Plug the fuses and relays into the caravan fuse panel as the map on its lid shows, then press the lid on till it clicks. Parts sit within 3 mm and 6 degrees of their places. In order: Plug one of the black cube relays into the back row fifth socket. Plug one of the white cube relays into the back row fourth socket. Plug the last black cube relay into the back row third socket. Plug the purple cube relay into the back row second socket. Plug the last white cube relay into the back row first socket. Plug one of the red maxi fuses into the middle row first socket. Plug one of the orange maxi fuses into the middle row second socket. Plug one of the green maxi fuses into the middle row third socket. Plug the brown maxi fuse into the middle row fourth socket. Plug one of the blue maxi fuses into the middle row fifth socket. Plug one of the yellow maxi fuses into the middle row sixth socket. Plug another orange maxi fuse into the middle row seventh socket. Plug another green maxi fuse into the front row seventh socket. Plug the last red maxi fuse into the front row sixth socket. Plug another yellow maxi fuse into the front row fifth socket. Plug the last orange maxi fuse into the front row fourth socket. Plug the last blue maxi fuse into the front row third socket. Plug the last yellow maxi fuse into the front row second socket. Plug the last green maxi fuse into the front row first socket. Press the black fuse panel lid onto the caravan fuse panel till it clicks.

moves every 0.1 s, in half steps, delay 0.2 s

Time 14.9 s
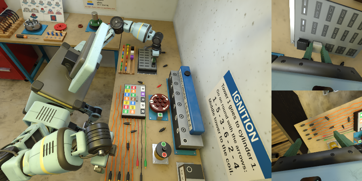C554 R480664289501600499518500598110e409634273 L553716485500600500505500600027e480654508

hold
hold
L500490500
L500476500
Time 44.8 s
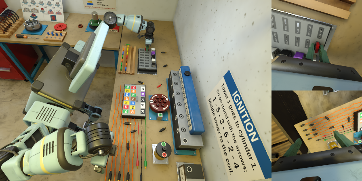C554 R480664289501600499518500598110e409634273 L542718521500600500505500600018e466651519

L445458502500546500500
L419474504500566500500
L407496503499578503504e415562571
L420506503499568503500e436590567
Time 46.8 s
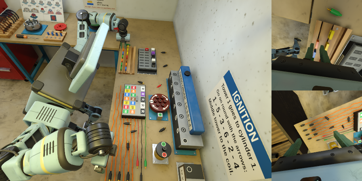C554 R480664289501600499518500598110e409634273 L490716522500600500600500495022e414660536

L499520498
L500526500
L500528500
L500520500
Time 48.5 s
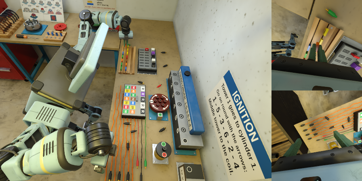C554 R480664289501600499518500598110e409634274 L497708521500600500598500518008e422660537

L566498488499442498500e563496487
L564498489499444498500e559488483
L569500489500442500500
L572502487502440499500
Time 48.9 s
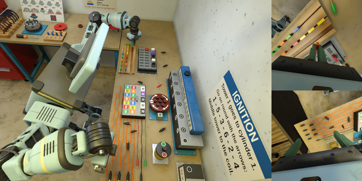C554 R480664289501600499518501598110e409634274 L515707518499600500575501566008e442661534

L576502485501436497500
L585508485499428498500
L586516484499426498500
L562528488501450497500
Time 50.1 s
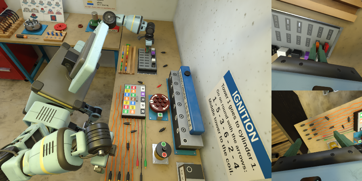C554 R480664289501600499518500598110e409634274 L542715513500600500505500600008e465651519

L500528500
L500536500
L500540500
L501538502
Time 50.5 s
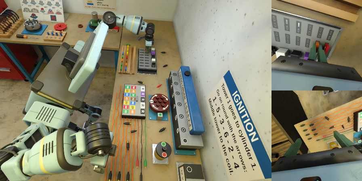C554 R480664289501600500518500598110e409634274 L542716513500600501505499600008e466651519

L501534502
L501522502
L500510500
L500506500
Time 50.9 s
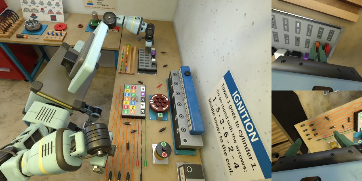C554 R480664289501600500518500598110e409634274 L542718513500600501505499600008e466652519

hold
hold
L500506500500500500510
hold
hold
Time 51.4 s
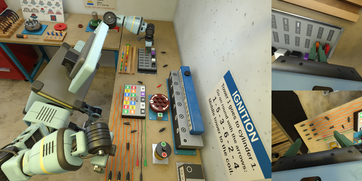C554 R480664289501600499518500598110e409634274 L542717513500600500505500600008e466652519

L500500500
L500496500
L500482500
L495468496500504500500
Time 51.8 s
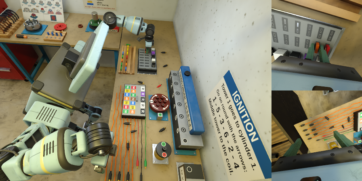C554 R480664289501600499518500598110e409634274 L542718513500600500505500600018e466652520

L468458478500526500500e469482510
L438460458500550500500e446486526
L411476443500572500500e431504541
L394496431499586503504
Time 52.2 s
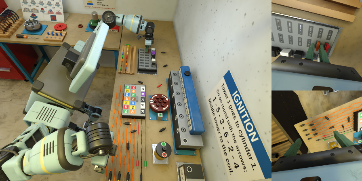C554 R481664289501600499518500598110e409634274 L539712511500600500513500599018e463650520

L389508425499592503500
L389508425500592500505
L386508424500594500500
L389508425499592503500
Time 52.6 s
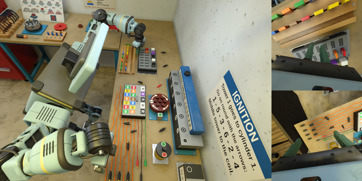C554 R480664289501600500518500598110e409634274 L518710497500600500567500575022e448654530

L400514435500582504500
L417520444501570502500
L445524463499546503500
L472522481499522503500
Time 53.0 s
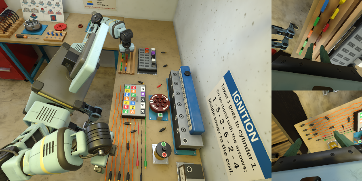C554 R480664289501600500518500598110e409634274 L495712482501600500598499518023e441666536

L490514494498508501500
hold
L500502500
hold
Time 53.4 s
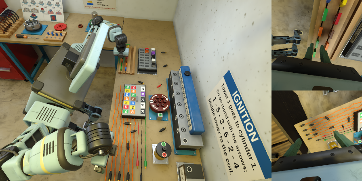C554 R480664289501600499518500598110e409634274 L487716476500600500600500495023e442672538

L500502500
L500510500
L500520500
L500526500
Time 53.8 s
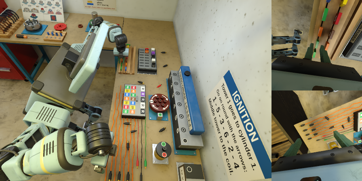C554 R480664289501600499518500598110e409634274 L487716476500600500600500495023e442672538

L501528502
L499520503e500510500
L500510500501500502477
hold
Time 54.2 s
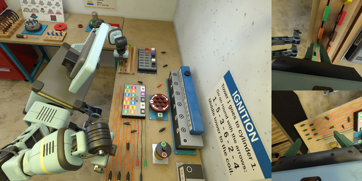C554 R480664289501600499518500598110e409634274 L487722477500600500600500495023e443678539

L500500500500500500500
L500500500
L500498500
L500484500
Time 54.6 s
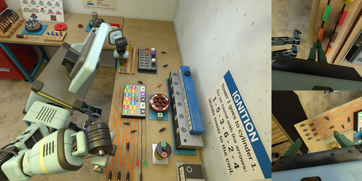C554 R480664289501600499518500598110e409634273 L487722477500600500600500495008e443677539

L503466501500498500500
L516440510500486500500
L537424519500468500500
L570444535500442500500
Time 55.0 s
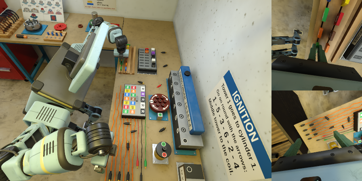C554 R480664289501600499518500598110e409634273 L488717477500600500600500497008e442673538

L601472551500418500500
L615492560500406500500
L616500561501404497500
L613502561501404497500
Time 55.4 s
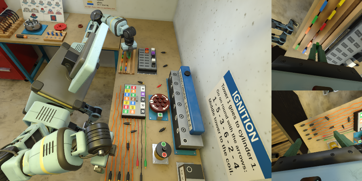C554 R480664289501600499518500598110e409634273 L505707486499600500590501544008e443657533

L616502561501404497500
L609508558501410497500
L598516553502418499500
L566528535500446500500
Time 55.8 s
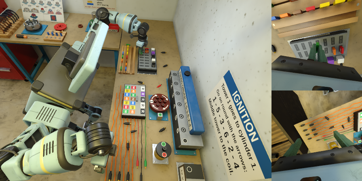C554 R480664289501600499518501598110e409634273 L529707499499600500539500592008e454647523

L532538517499474498500
L509534509501490497500
L500524504
L498514501
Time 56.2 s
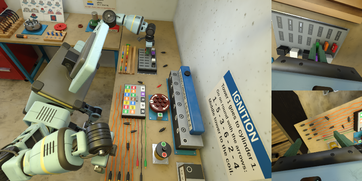C554 R480664289501600499518500598110e409634273 L541713505500600500506500600008e466647516

hold
L500504500
hold
L500506500
L500516500e503498496
L500528500
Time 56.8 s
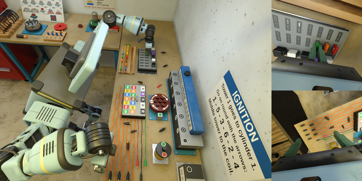C554 R480664289501600499518500598110e409634273 L541715505500600500505500600008e466648517

L500536500
L498540501
L498540501
hold
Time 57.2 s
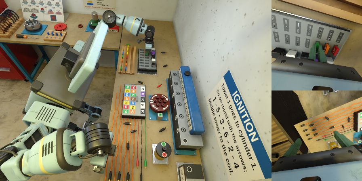C554 R480664289501600500518500598110e409634274 L541718505501600501505499600008e466648516

L500520500
L500508500
L500506500
hold
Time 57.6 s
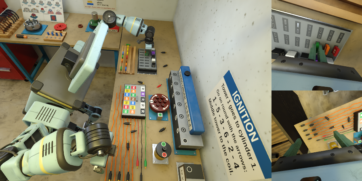C554 R480664289501600500518500598110e409634273 L541718505500600501505499600008e466648516

hold
hold
L500506500500500500510
hold
L500504500
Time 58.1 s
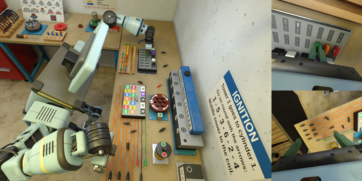C554 R480664289501600499518500598110e409634273 L541718505500600500505500600008e466648516

hold
L500496500
L500486500
L496472497500504500500
